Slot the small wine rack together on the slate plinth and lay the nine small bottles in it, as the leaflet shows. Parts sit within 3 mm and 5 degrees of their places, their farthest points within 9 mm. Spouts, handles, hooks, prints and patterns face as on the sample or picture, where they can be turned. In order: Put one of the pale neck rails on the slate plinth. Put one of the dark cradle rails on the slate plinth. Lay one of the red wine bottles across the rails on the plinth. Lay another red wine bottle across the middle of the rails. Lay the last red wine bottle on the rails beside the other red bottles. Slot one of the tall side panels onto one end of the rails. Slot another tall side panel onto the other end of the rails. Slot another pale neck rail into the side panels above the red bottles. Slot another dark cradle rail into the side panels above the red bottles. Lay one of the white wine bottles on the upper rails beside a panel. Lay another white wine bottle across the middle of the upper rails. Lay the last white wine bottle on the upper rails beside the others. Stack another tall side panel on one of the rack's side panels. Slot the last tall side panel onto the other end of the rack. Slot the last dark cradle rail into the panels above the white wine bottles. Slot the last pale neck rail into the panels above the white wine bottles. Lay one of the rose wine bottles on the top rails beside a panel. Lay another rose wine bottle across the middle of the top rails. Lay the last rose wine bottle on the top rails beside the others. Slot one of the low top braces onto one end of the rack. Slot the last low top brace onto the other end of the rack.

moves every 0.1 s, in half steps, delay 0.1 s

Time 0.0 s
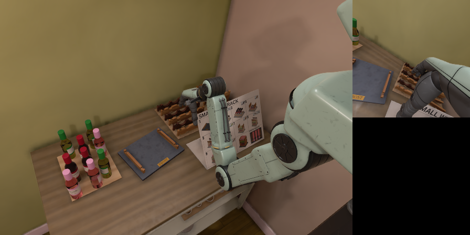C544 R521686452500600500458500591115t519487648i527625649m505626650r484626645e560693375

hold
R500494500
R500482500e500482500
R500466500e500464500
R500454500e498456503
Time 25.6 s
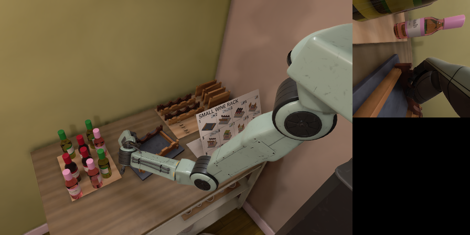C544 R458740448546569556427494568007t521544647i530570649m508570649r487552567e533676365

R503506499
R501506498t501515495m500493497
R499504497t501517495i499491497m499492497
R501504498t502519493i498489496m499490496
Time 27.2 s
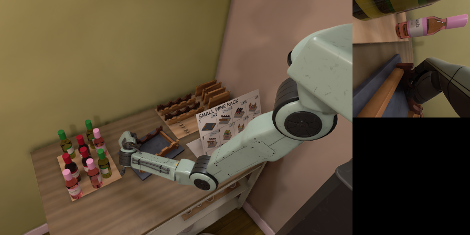C544 R459742448546569556427494568011t519543648i530573650m508573650r487552567e532676365

R500496500
R500482500t500497501r500498505
R500464500500498500500t500496501i501502500m500502500r500498506
R497446498497496501500t500492501i501505500m500505500r500499506
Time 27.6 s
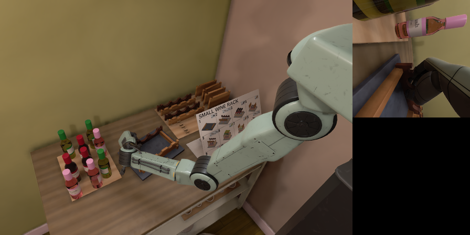C544 R459740448546569556427494568016t519540648i530575650m508575650r487551568e533676364

R491434492494494501500t500490500i501509500m500509500r500499507
R477430480486486503500t500491500r500499506
R466436468479478503500r500499505
R459440460476474503500
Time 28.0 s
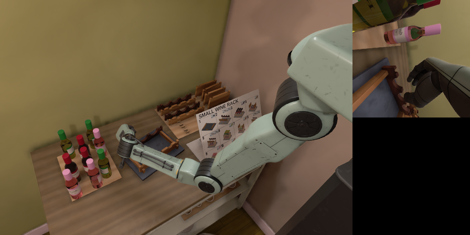C544 R456727445541573554423497563034t519530648i531583650m508583650r487549577e537677363

R456444455475472505500
R453446456477474506500
R453446458477474506500
R453450458475472505500
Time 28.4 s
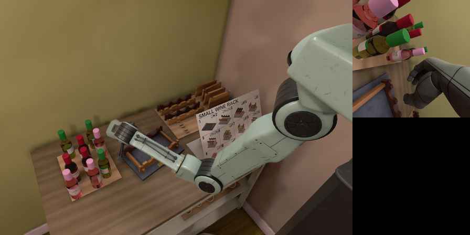C544 R446714435528583548411503546038t519528648i531584650m508585650r487549579e536677363

R452454457475472505500
R448456462475474505500
R446458466475474505500
R443462466475474505500
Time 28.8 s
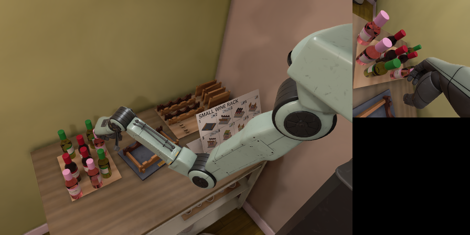C544 R434704425515592536403506525038t519528648i531584650m508585650r487549579e530674367

R442464465475474505500
R439468466475472505500
R440472467475472505500
R444480469475474505500
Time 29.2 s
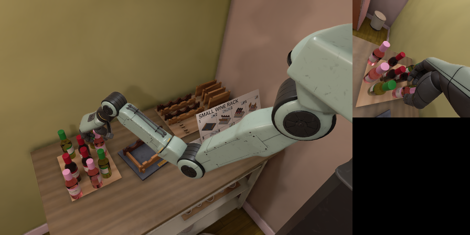C544 R421696417506597522400506502038t519528648i531584650m508585650r487549579e520668373

R448488470476474503500
R458498476478478504500
R470506484481482504500
R484516492489488502500
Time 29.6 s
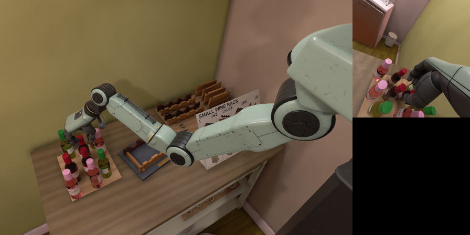C544 R410693410501600505402502482038t519528648i531584650m508585650r487549579e511660379

R495520497
R500514500497500501500
R500504500
hold
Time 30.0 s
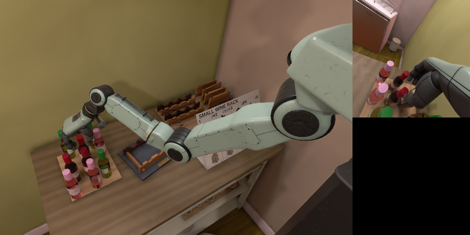C544 R407697408500600500403500477038t519528648i531584650m508585650r487549579e510658381

hold
R502514501
R503528499
R503536499
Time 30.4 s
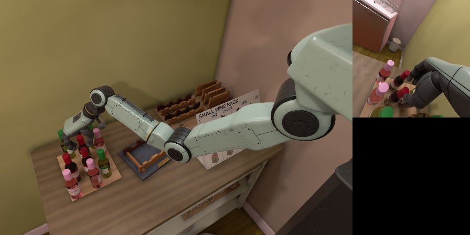C544 R408699408500600500403500477038t519528648i531584650m508585650r487549579e510658381

R500536500
R500532500
R503524499
R500512500
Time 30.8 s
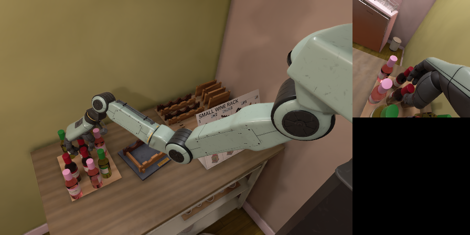C544 R408706408500600500403500477038t519528648i531584650m508585650r487549579e511659380

R500504500
hold
Rt501502500i500499500m500499500
Rt501505500i500496500m500495500
Rt500508500i500492500m500492500
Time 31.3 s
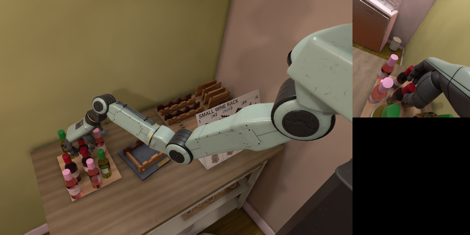C544 R408707408500600500403500477036t519529648i531584650m508584650r487549579e511659380

Rt500510500i500490500m500490500
Rt500504500i500496500m500497500
Rt501506498i499500499m500499498r500500499
Rt502518494i498495498m500494496r500500496
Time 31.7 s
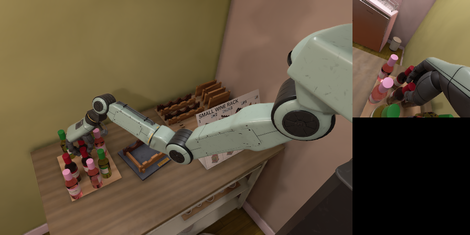C544 R408707408500600500403500477022t520535649i531576650m508577650r487549579e511659380

Rt503529489i498489496m499487494
R500496500t502523491m500488495r500500496
R500486500t501518494i499490497m500488496r500500497
R500476500t501519494i499489497m500487496r500500497
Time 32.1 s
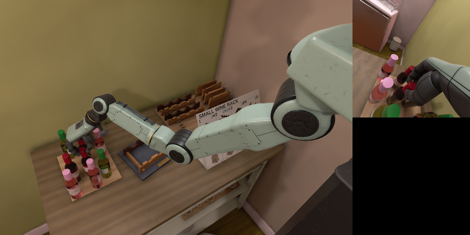C544 R408707408500600500403500477019t520539647i530576649m508578649r487549575e511659380

R500474500t501522493i498487496m499486495r500501497
R500476500t502526491i498486496m499485494r500501497
R500484500t502528489m499485493r500501497
R502492501t502530488i498485495m500483493r500501497
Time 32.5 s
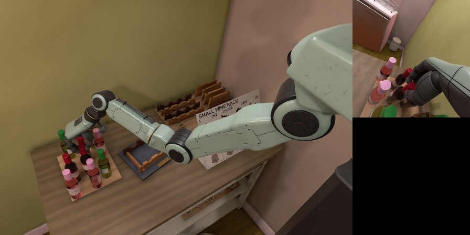C544 R407702408500600500403500477018t520538648i531575649m507576649r487550571e511659380

Rt502530489r500501497
hold
hold
hold
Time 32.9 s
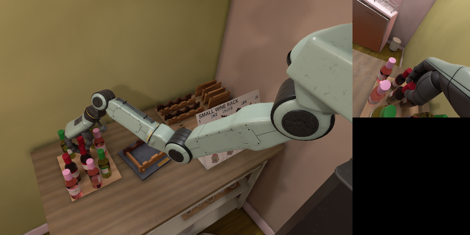C544 R408702408500600500403500477018t520538648i531574649m508576649r487551568e511659380

R500480500
R500458500502498501500
R503432499503496502500
R506416499503494502500
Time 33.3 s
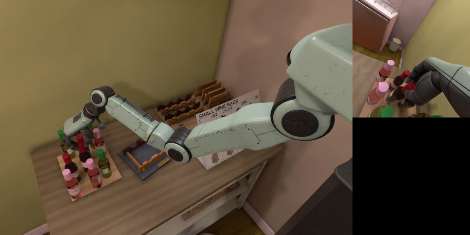C544 R408697408500600501403500476018t520538648i531574649m508576650r487551568e510658381

R507402497502494504500
R508394496501492503500
R510394492502492501500
R515396486502492501500
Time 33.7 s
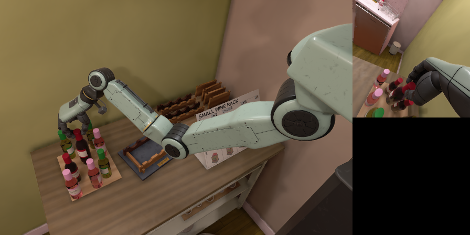C544 R409675408497600503404498471018t520538648i531574649m508576650r487551568e508655382

R527402478500492500500
R543410469498490499500
R563440458498490496500
R577474451496488495500
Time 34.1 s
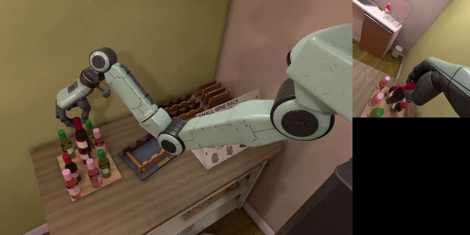C544 R416655402496600503407497465018t520538648i531574649m508576650r487551568e504652384

R583512453496488492500
R579540459496488492500
R567566468496490495500
R556584475498490496500
